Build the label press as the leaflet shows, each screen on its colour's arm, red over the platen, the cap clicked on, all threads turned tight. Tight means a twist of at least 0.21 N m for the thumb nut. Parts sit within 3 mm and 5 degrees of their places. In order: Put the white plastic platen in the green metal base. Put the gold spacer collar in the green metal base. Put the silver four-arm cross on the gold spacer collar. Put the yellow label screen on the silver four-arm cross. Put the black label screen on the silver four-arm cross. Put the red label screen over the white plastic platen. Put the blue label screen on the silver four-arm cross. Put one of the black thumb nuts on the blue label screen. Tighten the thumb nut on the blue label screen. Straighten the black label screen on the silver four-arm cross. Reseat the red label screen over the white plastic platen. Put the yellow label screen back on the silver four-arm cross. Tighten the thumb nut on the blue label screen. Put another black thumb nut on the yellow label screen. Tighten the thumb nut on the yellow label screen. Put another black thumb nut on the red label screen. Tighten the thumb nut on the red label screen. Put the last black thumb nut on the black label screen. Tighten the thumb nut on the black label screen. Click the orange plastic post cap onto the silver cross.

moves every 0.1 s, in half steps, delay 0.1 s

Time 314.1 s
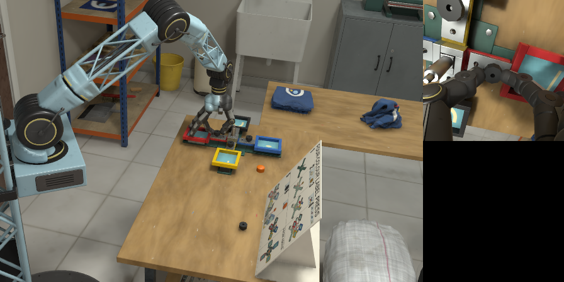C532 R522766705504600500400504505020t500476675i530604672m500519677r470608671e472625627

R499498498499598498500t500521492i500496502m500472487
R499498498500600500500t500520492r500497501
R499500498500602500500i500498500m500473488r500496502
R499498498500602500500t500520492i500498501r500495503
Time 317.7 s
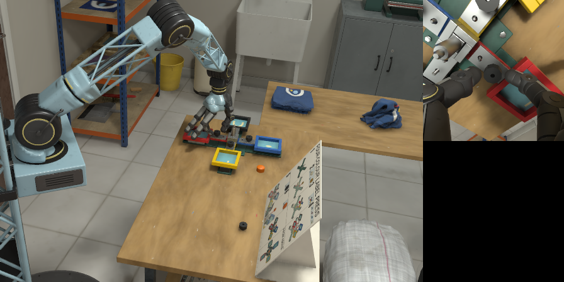C532 R522765705504600502412504452033t500470676i530625657m500527678r470625657e476627621

R500502500501484502500t500503500m500497500
R500504500501448502500t500505500m500495500
R500504497500420500500t500505500
R500502497500440500500t500505500m500495500
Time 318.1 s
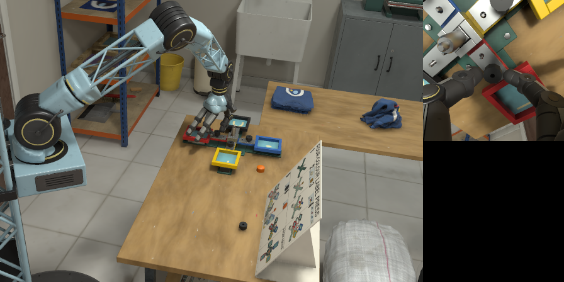C532 R522765705503600503426504433027t500473676i530625657m500524678r470625657e478629619

Rt500505499i500499501m500493498
R500502500500502500500t500513495i500494505m500481492r500496503
R500500500500510500500t500516493i500493506m500478490r500492507
R498500501500522500500t500517494i500492506m500477491r500492506
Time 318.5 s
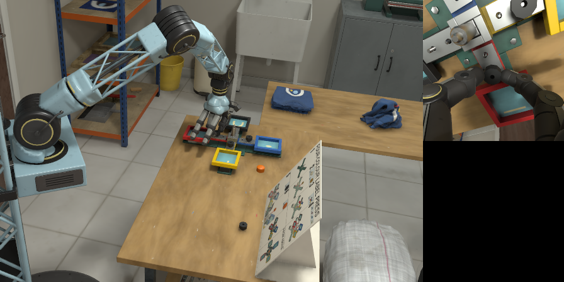C532 R522766704502600503438504421021t500475676i530621660m500519677r470622659e481631616

R497498500500534500500t500519493i500492506m500475489r500492506
R497498500500556500500t500519493i500492506m500473488r500492506
R498498501500578500500i500492505r500492505
R498498501500592500500i500492505m500474489r500492505
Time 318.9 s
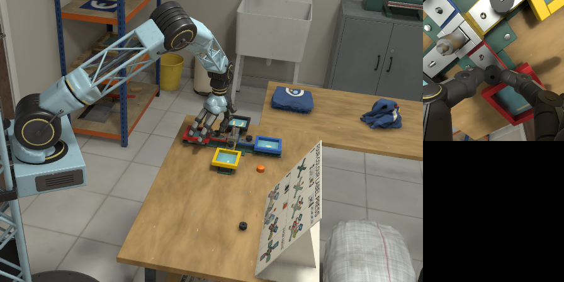C532 R522766704503600502417504445020t500476675i530612667m500519677r470612667e478629619

R498498501499598498500i500492505r500492505
R498498501499598498500t500518493i500492505m500475489r500492505
R500498500499598498500i500492505r500492504
R500500500500598500500t500517494i500494503m500476490r500495502
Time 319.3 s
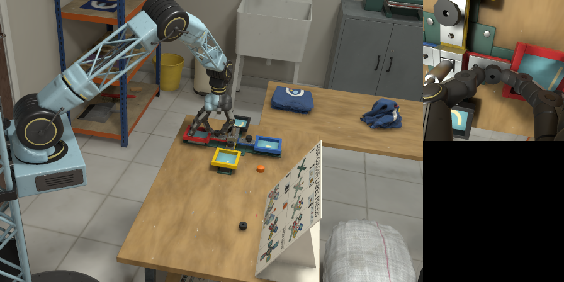C532 R522766705504600499401504512020t500476675i530602673m500519677r470602673e472625628

R500498500500600500500r500497501
R500498500500600500500t500516494m500477490r500496502e466492544
R500498500499602498500t500515495i500498501m500478491
R500498500499602498500i500497501
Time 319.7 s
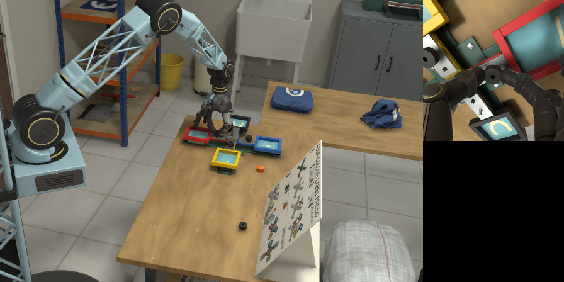C532 R522766705502600498434503575020t500476675i530597675m500520677r470597676e466623636

R500498500500602500500m500479491
R500498500500602500500t500514495m500479492
R500498500499604498500m500480492
R500498500499596498500
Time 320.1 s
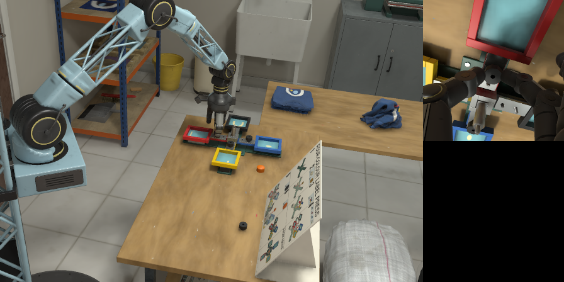C532 R522766705500600497503503600020t500476676i530594676m500520677r470595677e460623644

R498498501500560500500t500513495m500481492
Rm500481493
R499498498500502500500
hold
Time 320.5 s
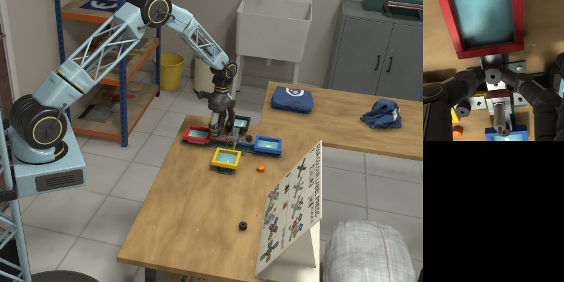C532 R522766705498600497539504592020t500476676i530594676m500520678r470595677e457623648

Rt500509497m500486495
R498500501500496500500t500502500m500496499
R498500501500492500500t500499500m500500499
R499500498500490500500m500501500
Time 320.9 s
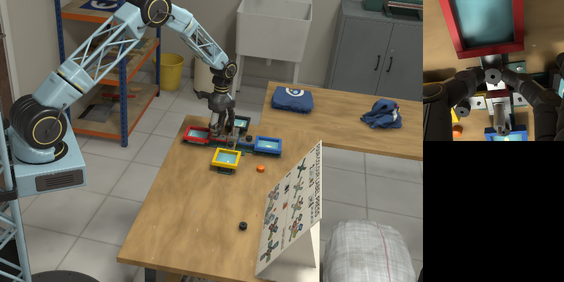C532 R522766705499600497538503593022t500475676i530594676m500521678r470595677e457623648

R499500498500486500500t500499500
R499500498500476500500m500501500
R500498500500460500500t500497500m500503500
R500494500498432501500t500496500m500504500
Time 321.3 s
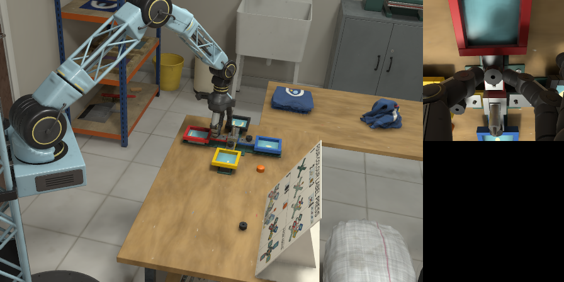C532 R522766705499600497524503597025t500474676i530594676m500523678r470595677e457623647

R499490498498410501500
R499492498500400500500i500509496m500503500r500509496
R499496498500398500500i500519490r500517491
R499500498500398500500i500519489r500517490
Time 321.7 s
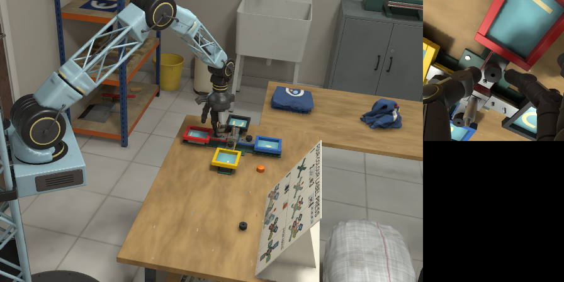C532 R522764705502600497460504592033t500470676i530599674m500526678r470600675e461622641

R500502497500398500500i500515490r500514491
R500500497501398502500i500511491r500511491
R499502498501400502500i500510492r500510491
R500504500500402500500i500507494r500508493
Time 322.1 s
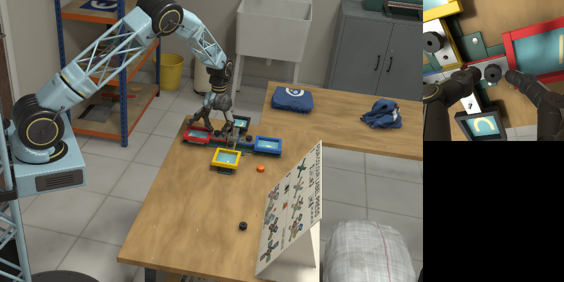C532 R522764705503600499409504540034t500470676i530619662m500527678r470617663e467623633

R500504500500420500500r500506495
R500502500500458500500
Ri500501499
R498498501500500500500
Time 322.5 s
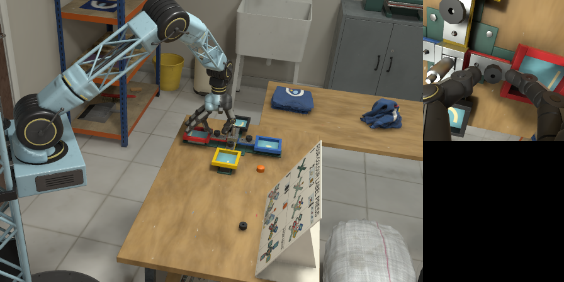C532 R522765705504600500400504495034t500470676i530624658m500527678r470624657e472625627

hold
R500500497500484500500t500504500m500497500
R500502497500448500500t500506500m500495500
R500504497500420500500
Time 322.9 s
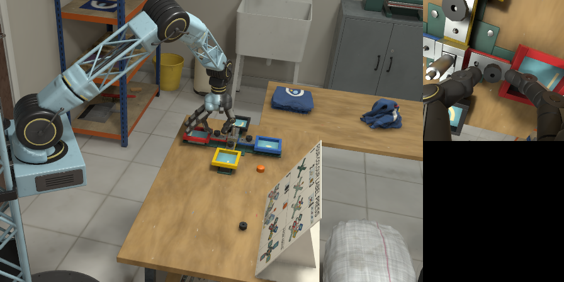C532 R522765705504600500401504486031t500472676i530624657m500526678r470624657e472625626

R502504499500440500500t500501500m500495500
Rt500505498i500499501m500493498r500499501
R498500501500502500500t500513495i500493506m500482493r500494505
R500500500501510502500t500520492m500473488r500493506
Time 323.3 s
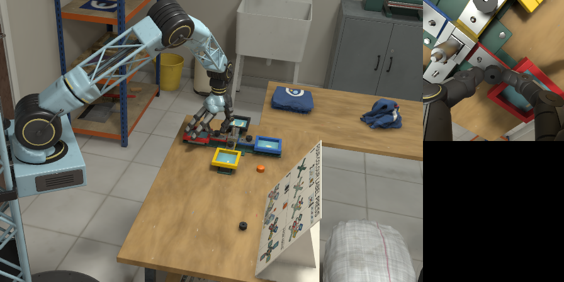C532 R522765704504600502411504454023t500475676i530624658m500521677r470624658e476627621

R500500500501522502500i500492506m500475489r500492506
R500498500500534500500t500520493i500492506m500474489r500492506
R498498501499558498500t500519493i500492506r500492506
R498498501500582500500i500492505m500475489r500492505
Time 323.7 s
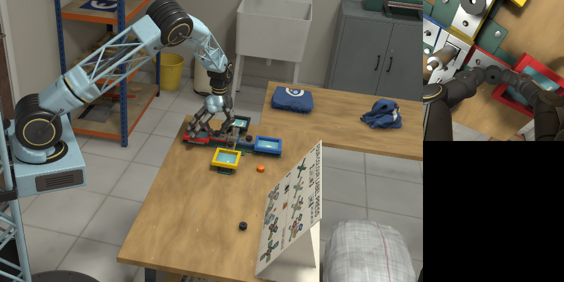C532 R522766704503600501404504472020t500477675i530614665m500520677r470614665e475627623

R498498501500596500500t500517493i500492505r500492505
R498500501500598500500t500517494i500492505m500476490r500492505
R498498501499598498500i500492505m500477490r500492505e463488547
R498498501499600498500t500516494i500492504r500492504
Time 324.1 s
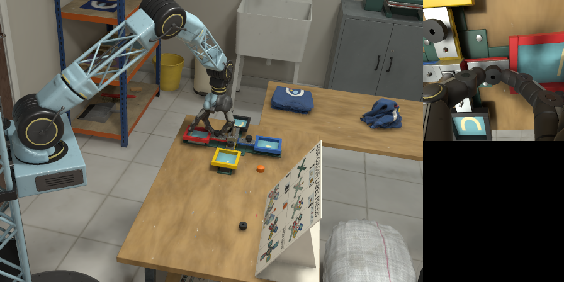C532 R522766705503600499408503539020t500477675i530604672m500520677r470605671e469624631

R501500502500602500500r500493503
R501498502500602500500i500496502m500478491r500495502
R500498500500602500500i500496501r500496502
R500498500499602498500i500497501m500478491
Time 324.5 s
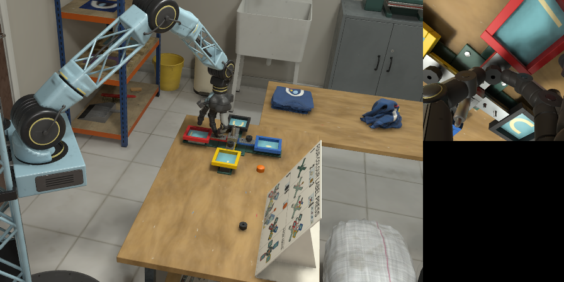C532 R522766705501600497459503591020t500477675i530597675m500520677r470597675e463623639

R500498500499602498500t500515494
R500500500499604498500t500515495m500479491
R500498500500576500500
R500498500500534500500
